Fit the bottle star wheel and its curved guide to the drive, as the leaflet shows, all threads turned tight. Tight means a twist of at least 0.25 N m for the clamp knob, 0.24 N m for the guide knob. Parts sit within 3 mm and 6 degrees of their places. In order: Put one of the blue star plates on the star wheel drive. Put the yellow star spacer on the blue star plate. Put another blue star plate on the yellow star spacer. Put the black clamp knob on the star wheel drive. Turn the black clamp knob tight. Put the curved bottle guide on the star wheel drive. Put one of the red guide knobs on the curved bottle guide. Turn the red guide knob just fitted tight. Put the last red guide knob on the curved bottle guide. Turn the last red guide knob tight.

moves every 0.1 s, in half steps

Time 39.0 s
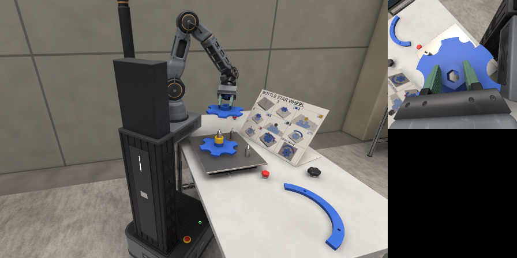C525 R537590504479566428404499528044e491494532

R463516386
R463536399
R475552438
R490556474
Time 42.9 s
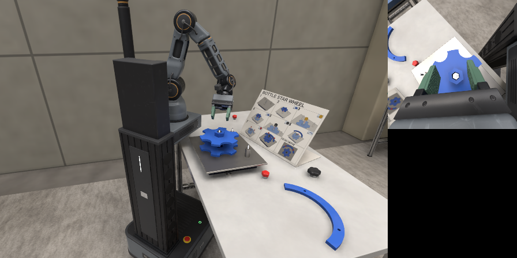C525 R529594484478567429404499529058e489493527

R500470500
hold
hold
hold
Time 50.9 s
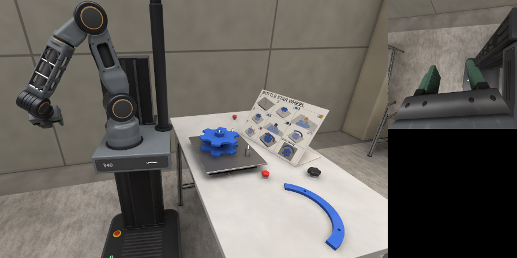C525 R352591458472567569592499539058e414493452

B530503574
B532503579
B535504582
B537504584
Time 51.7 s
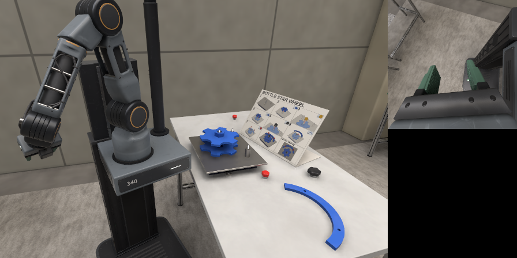C525 R377591400444567549565499576058e435493422

B540505585
B539505582
B538504580
B536504576
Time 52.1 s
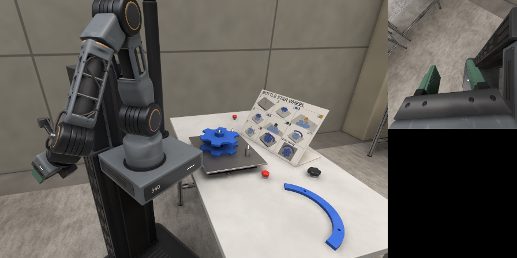C525 R398591377434567535546499589058e452493410

B535504574
B533504570
B531503564
B529503558
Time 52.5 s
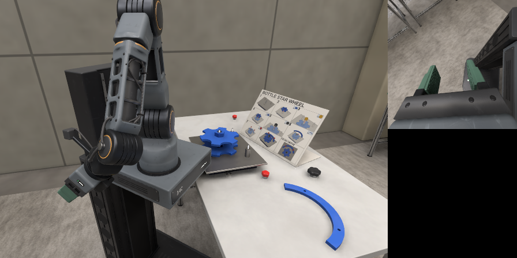C525 R427591358428567518523499597058e468493404

B526503553
B523503547
R497500500 B519502539
B516502532
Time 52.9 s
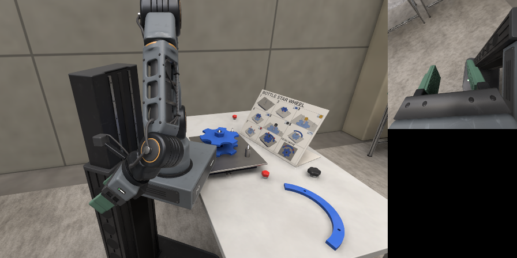C525 R447591350426567507508499600058e480493402

B513502526
B509502519
B505502510
hold
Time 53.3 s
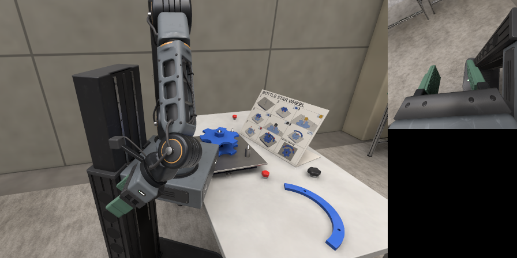C525 R455591348425567502502499600058e485493401

hold
hold
hold
R504498501500500500518 B500500500
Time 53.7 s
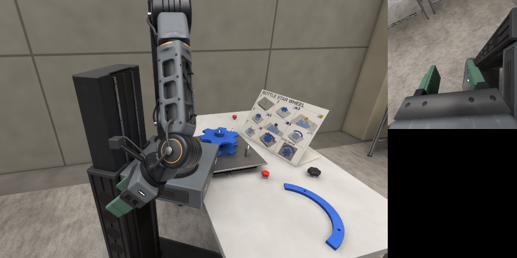C525 R455591348425567502502499600058e485493401

R523490511
R547480527
R574472539
R593470545
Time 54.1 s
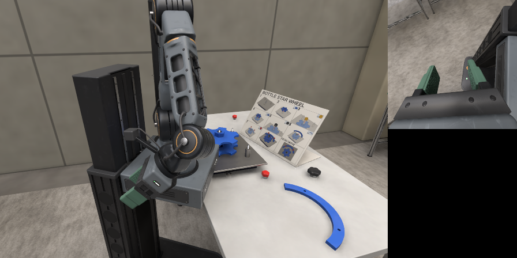C525 R464587353425566502502499600065e485492408

R605474548
R612480549
R612488549
R613494548501500499500
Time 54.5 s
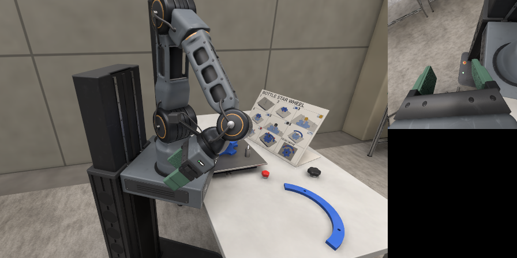C525 R487582363425566501501499600076e486492411

R615498547504492496500
R613502545506480494500
R613508545510464493500
R616512545517450491500
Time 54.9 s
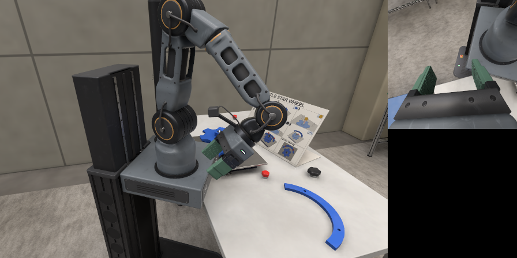C525 R508582371426568495491497600076e493492409

R616516545521444490500
R615518547521448490500
R615522549523452489500
R616524551524454490500
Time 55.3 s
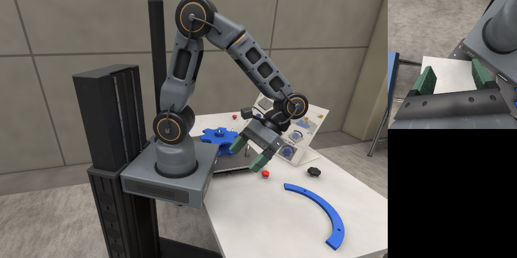C525 R535586381438575478450484585076e503494409

R615526552525456491500
R612530555527458490500
R610532556525460489500
R609534558525460489500
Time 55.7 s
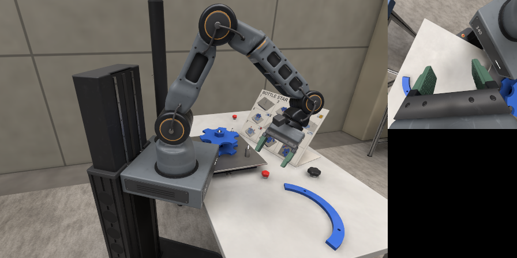C525 R559592393450583474426474562076e517499411

R608536562525460489500
R606536563525462489500
R605538565525462489500
R605540565524462487500
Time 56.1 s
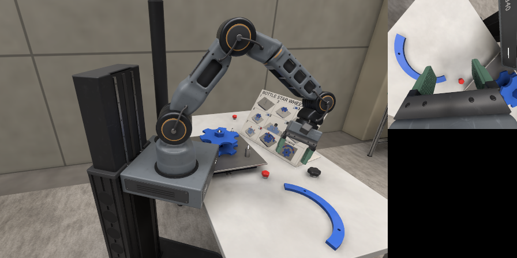C525 R581599406463590478410471533076e530507415

R602542568523462486500
R599544571523464486500
R598546572523464486500
R595548572520464486500
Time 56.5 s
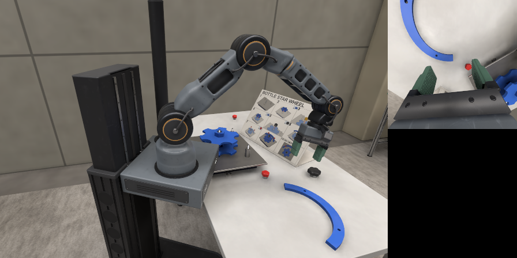C525 R600607418475596484403476508076e541517420

R592550572518466484500
R589554575517468483500
R585560576516468482500
R581564575514470483500
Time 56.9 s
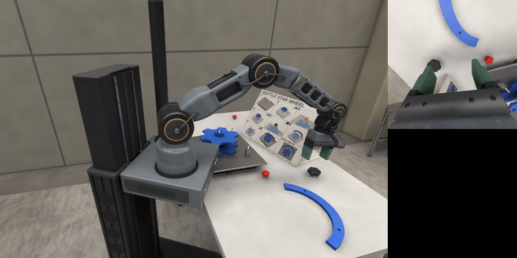C525 R621620435490599493403489478076e551533426

R572572572513472484500
R561580561511476486500
R538578541507484490500
R517564517504492496500
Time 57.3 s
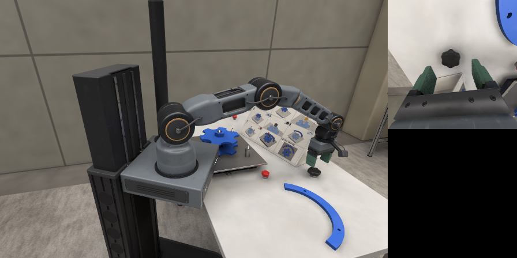C525 R634636448499600499408498462076e558552431

R506538506
R503516500
hold
hold
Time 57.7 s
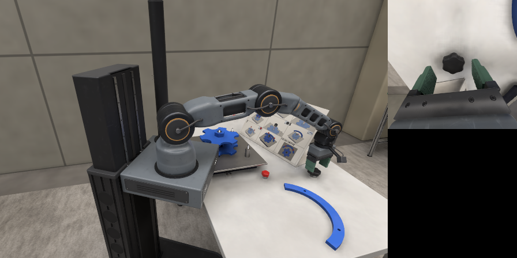C525 R634641448499600500408499461076e559557431

hold
R499510501
R497520503500498500488
R496530504
R499532504499498499479
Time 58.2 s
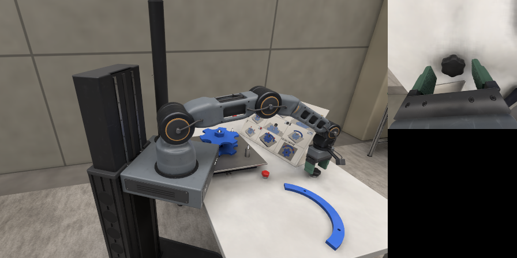C525 R634644449499600500408499460076e559559432

R499532501
R500524500
R500514500
hold
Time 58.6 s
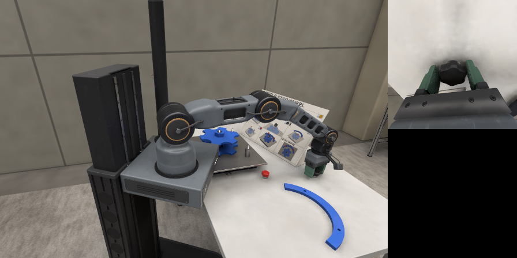C525 R634650449500600500409499459055e560563432

hold
R500500500500500500489
hold
hold
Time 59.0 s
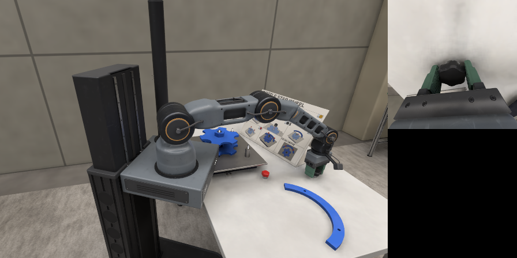C525 R634650449500600500409500459049e560563432

hold
R499500499500500500492
hold
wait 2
R500478500
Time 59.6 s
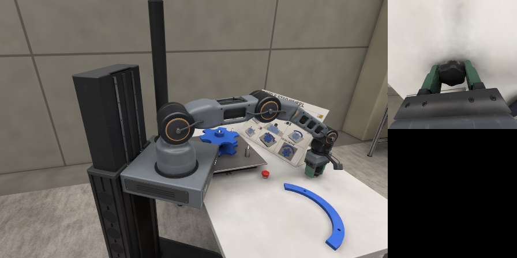C525 R634650449500600500409500459049e560562432

R499456499
R486438492
R467436482
R446438475
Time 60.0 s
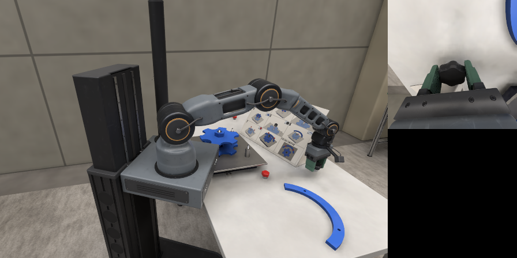C525 R631639447500600500409500459049e557549431

R429444469
R415446469
R405446470
R397448476500492506500
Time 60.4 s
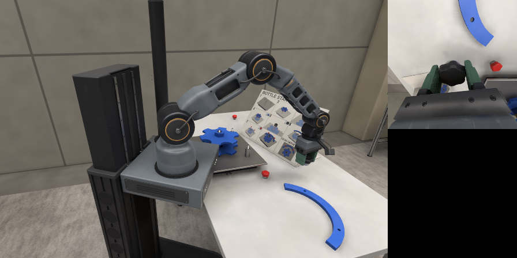C525 R613627441501600500409500459049e547526428

R390450483500480508500
R387450492499468510500
R387450500499460510500
R388452510500452508500
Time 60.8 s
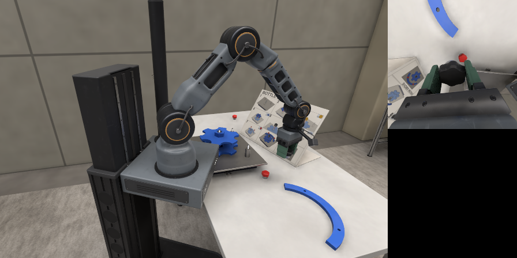C525 R589616440495600499419496441049e531509426

R388454521501444507500
R391454533503436506500
R395456543503430503500
R400458552503424500500
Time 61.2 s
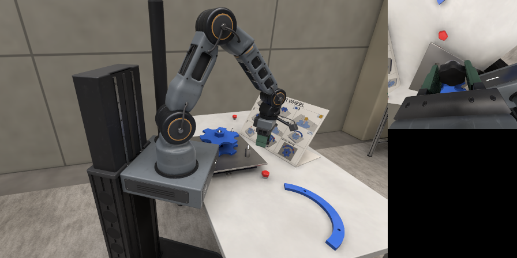C525 R566607446493600498453495412049e512498425

R402460561504420499500
R408462572506416497500
R414466581507414496500
R421470591507414496500
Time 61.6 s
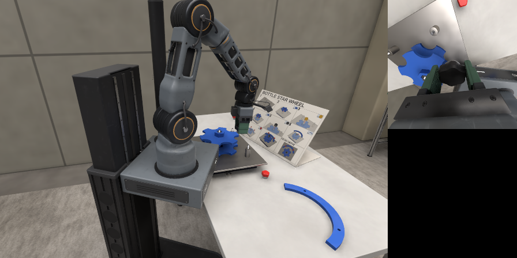C525 R547599461498600498512498401049e496493424

R427476596507416496500
R435484602508422497500
R444496599506432500500
R463518571501454501500
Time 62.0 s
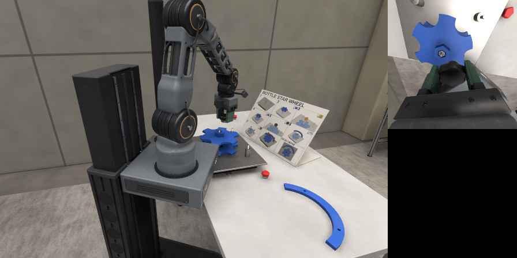C525 R533596481501600502563501423049e493493427

R483536540497476503500
R496528516497490503500
R499512507
hold
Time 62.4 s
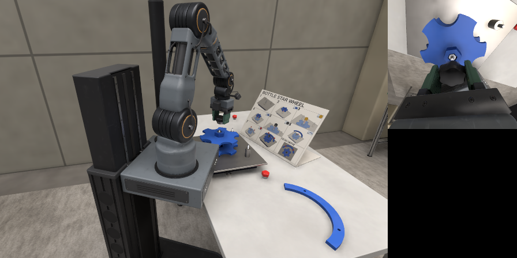C525 R531601486499600500572501430049e496495433

hold
hold
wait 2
R499508499500498500500
R499516499
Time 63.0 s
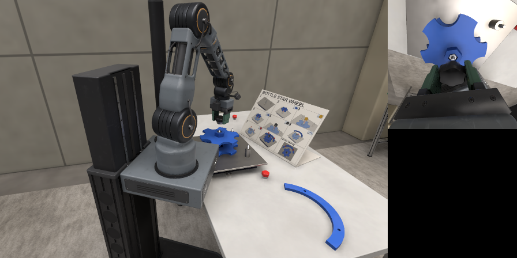C525 R531602486499600500572501430049e496495433

R497524497501498499500
R497528497500496497500
R497528497
R499524499
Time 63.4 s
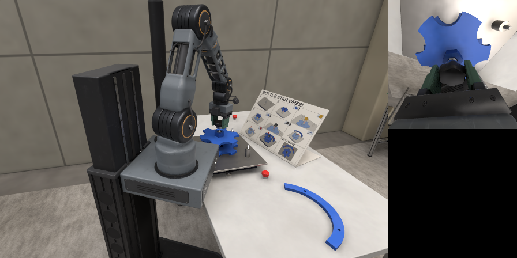C525 R530607486500600500573500432049e498496436

R500520500
R500516500
R500508500
R500504500
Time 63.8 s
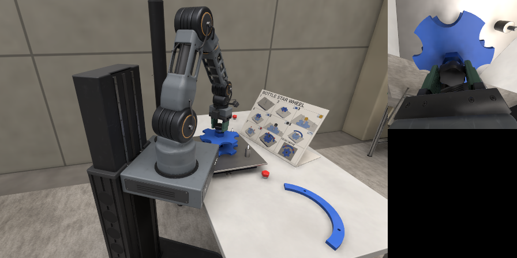C525 R530611486500600500573500432049e499497438

hold
hold
R500502500500536500500
R500502500500574500500
R501502501500600500500
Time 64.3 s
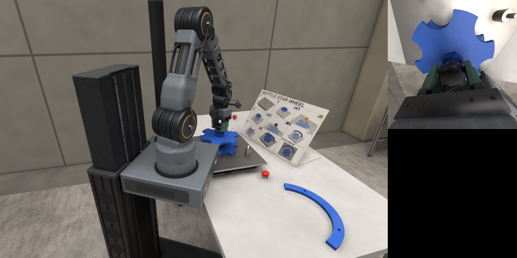C525 R530611486500600500554500416049e499497438

R501502501501614501500
R501502501501618501500
R501502501501620501500
R500502500501620501500
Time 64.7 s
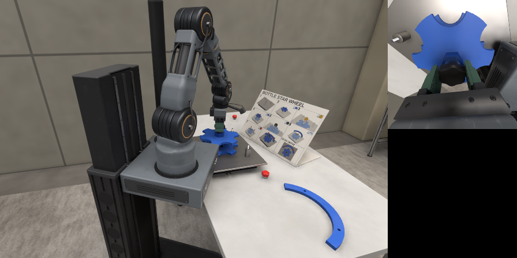C525 R530611486500600499472500404049e499497439

R500502500501620501500
R501502499501620501500
R501502499503620500500
R501502499503620500500
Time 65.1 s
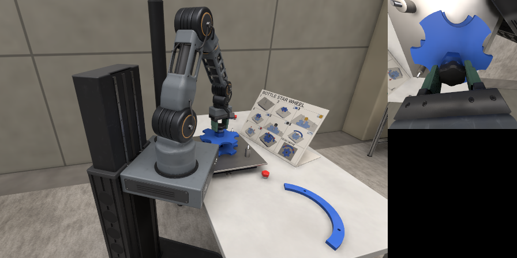C525 R530611486500600499408500460049e500497439

R501502499501620501500
R501502499501620501500
R501502499501620501500
R501502499501620501500
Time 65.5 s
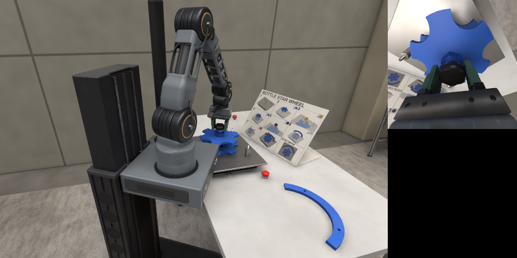C525 R530611486500600500411500545049e500497439

R500502497501620501500
R499502499501618501500
R499502499501618501500
R499502499501620501500
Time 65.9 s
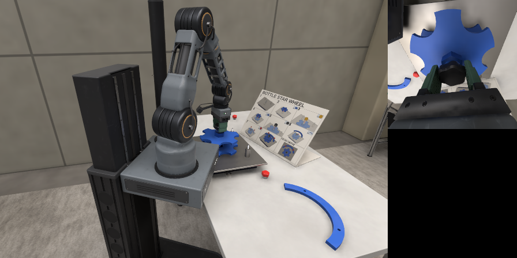C525 R531611486500600499477501597049e500497439

R499502499503620500500
R499502499503618500500
R500502500503618500500
R500502500503620500500
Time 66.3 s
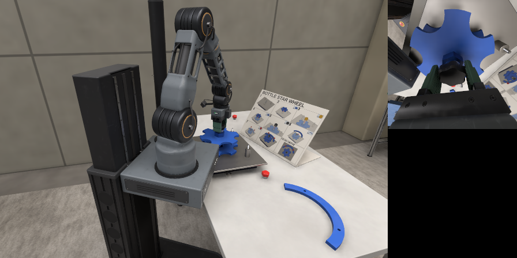C525 R531611486500600499560501580049e500498439

R500502500503620500500
R500502500503618500500
R500502500503616500500
R500502500503608500500
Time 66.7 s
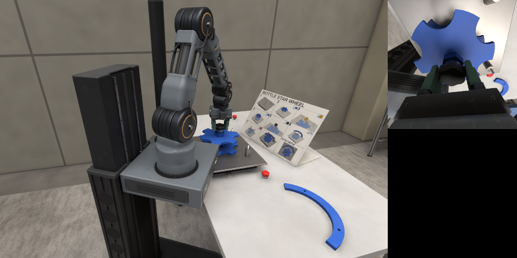C525 R530611486500600499600500505049e500497439

R500504500501592499510
R500502500500556500500
R500502500500524500500
hold
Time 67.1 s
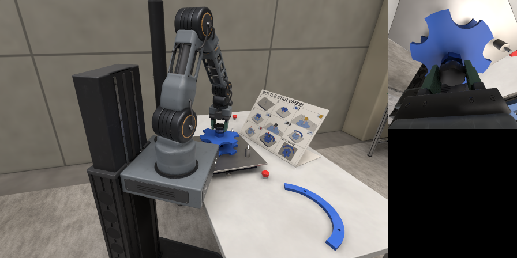C525 R530611486500600500592500462049e500497439

hold
hold
R500500500
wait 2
R500500500500466500500
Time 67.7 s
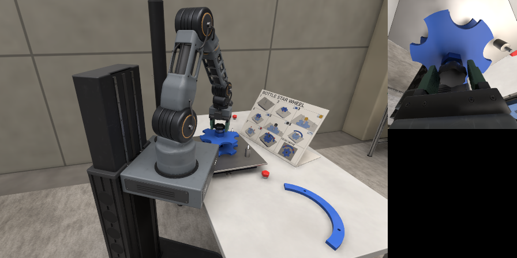C525 R530611486500600500593500463059e500498439

R500500500500430500500
R500500500500406500500
R500498500500392500500
R500498500501384499500
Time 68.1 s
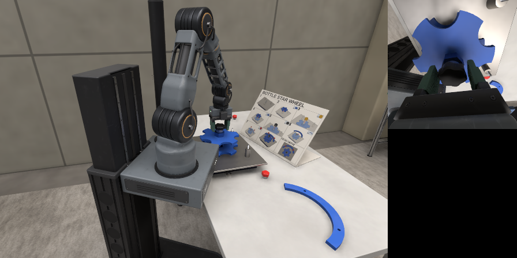C525 R530611486500600500594500534059e500498439

R500498500501384499500
R500500500499384499500
R500500500499384499500
R500500500500384500500
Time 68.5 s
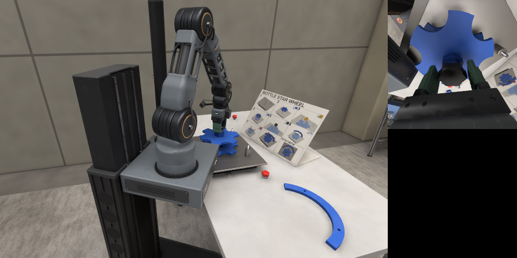C525 R530611486500600500536500593059e500497439

R501498499500384500500
R501498499499384499500
R500500500499382499500
R499500501500384500500
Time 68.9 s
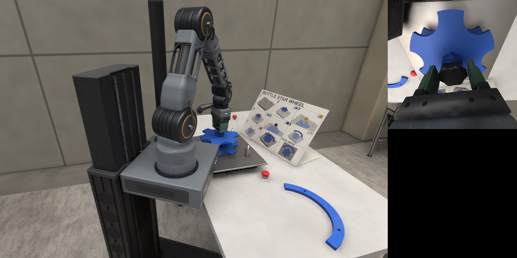C525 R530611486500600500452500588059e500497439

R500500500500384500500
R500498500499384499500
R499498499499382499500
R500500500500382500500
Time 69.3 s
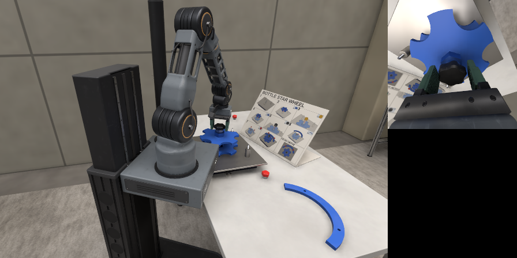C525 R530611486500600500405500531059e499497439

R501500499500384500500
R500500500499384499500
R499498499500384497500
R500498500500384500500
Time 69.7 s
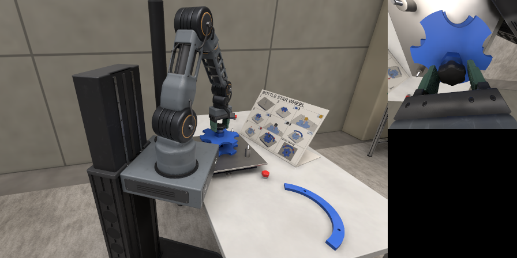C525 R530611486500600500420500439059e499497438

R501500499500384500500
R500500500500384500500
R500500500499384499500
R500498500500384497500
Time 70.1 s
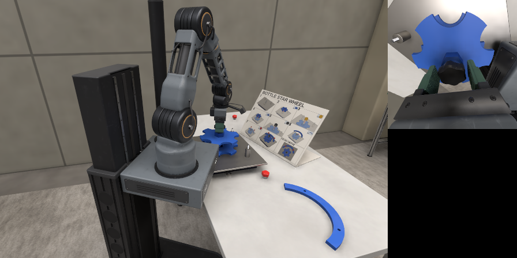C525 R530611486500600500494500400059e499497439

R500500500500386500500
R500498500500398500500
R500498500500416500484
R500500500500450500500
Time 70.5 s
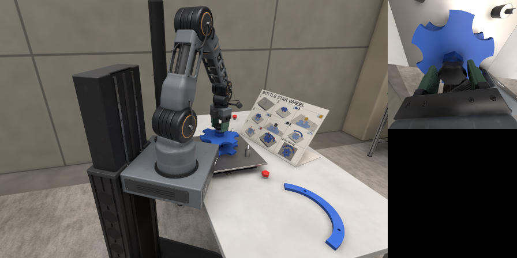C525 R530610486500600500559500419059e499497438

hold
R500500500
hold
hold
R500500500500500500492
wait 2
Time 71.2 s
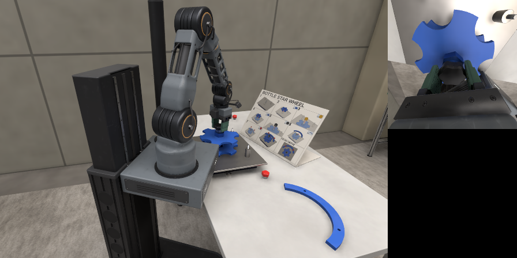C525 R530610486500600500561500421049e499497438

R500500500500536500500
R500500500500572500500
R500500500500596500500
R500500500500608500500
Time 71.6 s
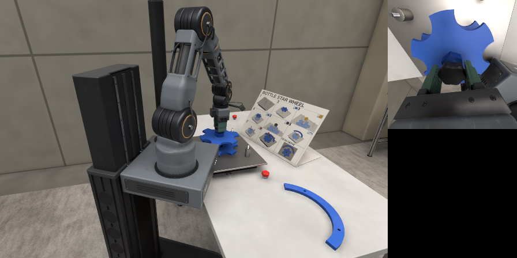C525 R530611486500600500511500401049e499497438

R500500500501614501500
R500500500501616501500
R500500500501616501500
R500500500501616501500
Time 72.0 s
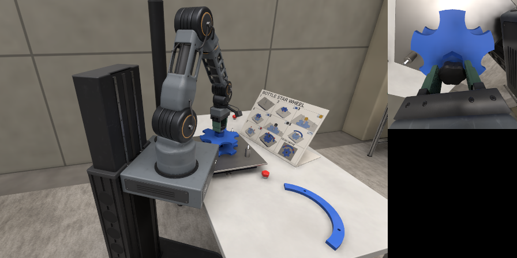C525 R530611486500600500433500426049e499497439

R500500500501616501500
R500500500501616501500
R500500500501616501500
R500500500501614501500
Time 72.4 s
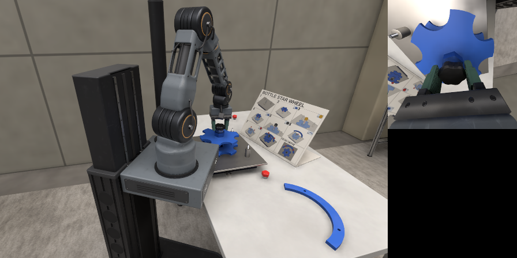C525 R530611486500600500400500503049e499497439

R500500500501614501500
R500500500501616501500
R500500500501616501500
R500500500501616501500
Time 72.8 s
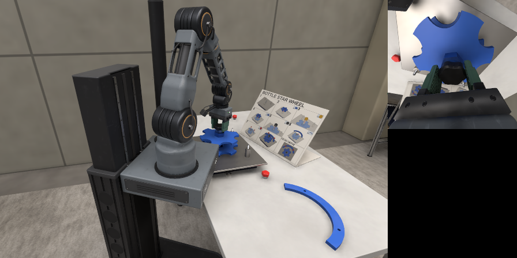C525 R530611486500600499436500577049e499497439

R500500500501614501500
R500500500503614500500
R500500500503616500500
R500500500503616500500
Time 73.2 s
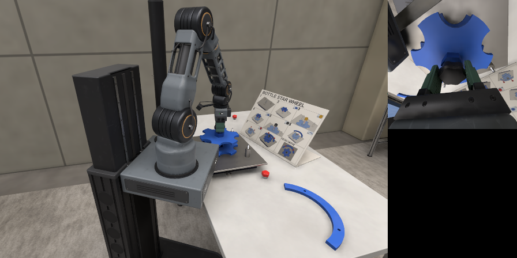C525 R530611486500600499505501600049e499497439

R500500500503616500500
R500500500503616500500
R500500500503614500500
R500500500503616500500
